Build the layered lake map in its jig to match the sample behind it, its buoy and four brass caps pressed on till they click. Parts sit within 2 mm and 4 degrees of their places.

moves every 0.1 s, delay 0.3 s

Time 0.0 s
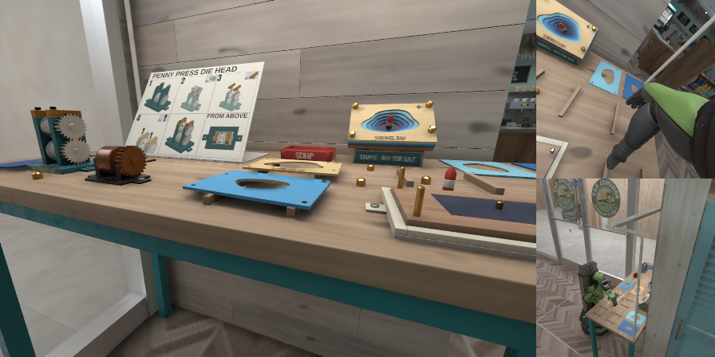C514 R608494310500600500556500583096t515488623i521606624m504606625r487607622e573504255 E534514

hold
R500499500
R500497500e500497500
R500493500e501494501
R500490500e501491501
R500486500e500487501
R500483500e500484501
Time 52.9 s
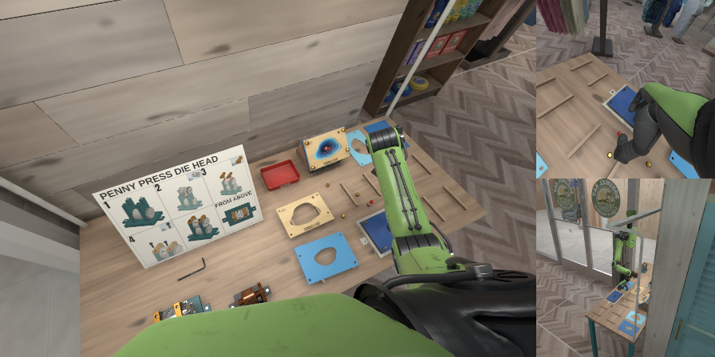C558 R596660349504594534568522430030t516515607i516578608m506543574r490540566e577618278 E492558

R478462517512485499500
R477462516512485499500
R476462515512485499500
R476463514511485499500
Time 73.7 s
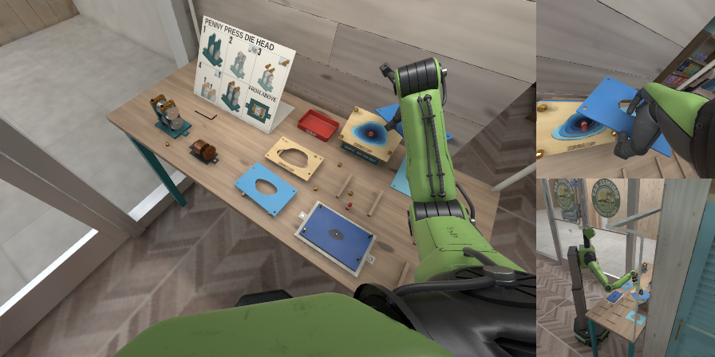C558 R592617369493599508593504537022t516520607i517570608m506545563r490543556e583605292 E492558

R460491507500481501500
R460491505500482501500
R463493503500484501500
R468494502500486501500
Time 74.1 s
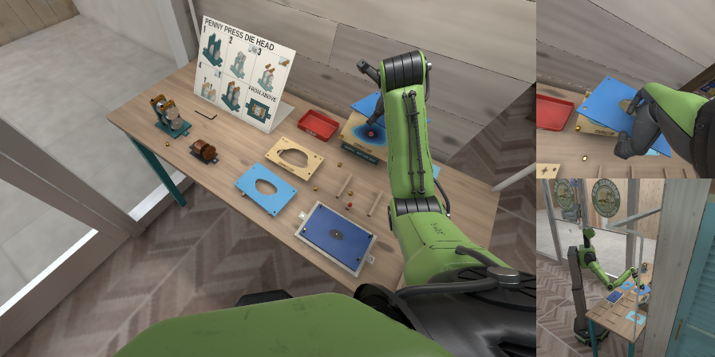C558 R576613373490599505579504561022t516520607i517570608m506545563r490543556e575607295 E492558

R477496501500490501500
R485497501500494500500
hold
R498499500500499500500
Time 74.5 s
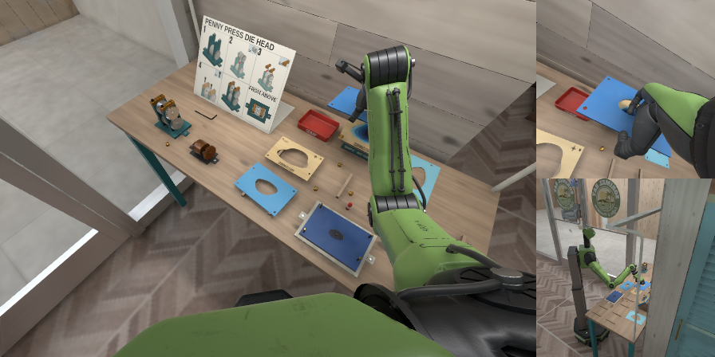C558 R562610374489599503564505577022t516520607i517570608m506545563r490543556e566609298 E492558

R499500500
hold
hold
hold
B497500503
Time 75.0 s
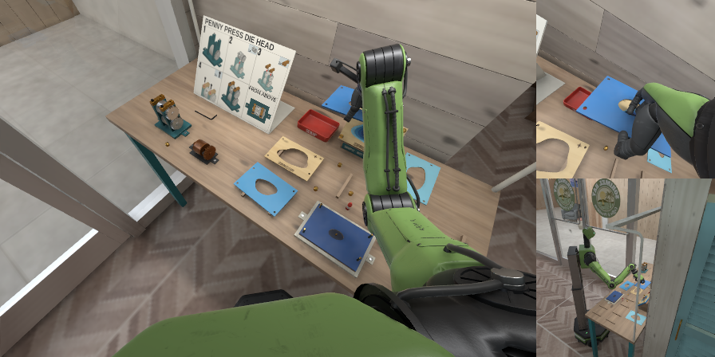C558 R559610374489599502560505579022t516520607i517570608m506545563r490543556e563609299 E492558

B488500513
B476499528
R499498497500500500500 B463499543
B452498554
B444497563
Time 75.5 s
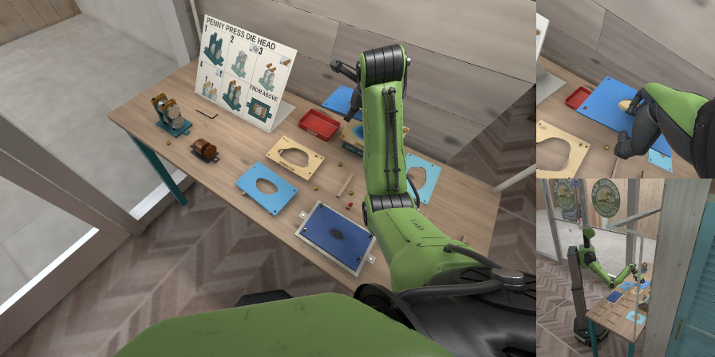C558 R559611374488599502561506579022t516520607i517570608m506545563r490543556e563609298 E492558

R500498498 B439496571
B435495573
B434495574
B437496569
